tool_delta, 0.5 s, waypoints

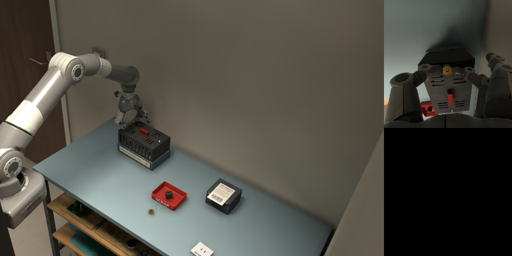R -203 1134 1574, 3 100 4, 70 -5 71, 19, tips 0 -23 158, 30 95 176, 0 19 160, -30 94 177. Base. Camera 1272, 5 58 81, 100 -9 0

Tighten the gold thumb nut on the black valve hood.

R503500500500506389513t500493500i500517491m500507500r500517491 B500500500
